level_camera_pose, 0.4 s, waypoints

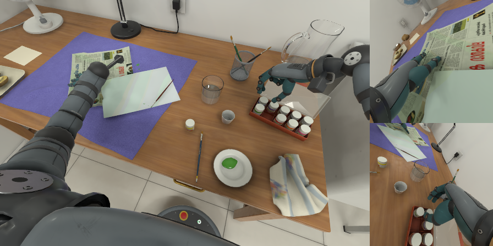R 275 416 369, -6 100 2, -63 -6 78, 37, tips 15 21 124, 24 72 125, 6 72 125, -10 40 66, -21 39 59. L -373 545 499, -12 99 7, 82 13 -56, 53, tips 72 -84 89, 34 -146 93, 6 -157 97, -23 -147 95, -49 -124 82. Camera 1280, 0 85 52, 100 0 0
R569604342494600502437494578037t500500500i500500500m500500500r500500500l500500500 L407636375488599507582513444053t500500500i500500500m500500500r500500500l500500500

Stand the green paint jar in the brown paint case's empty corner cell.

Rr500500499 L417638385487599510587517454049t497496498r500499498
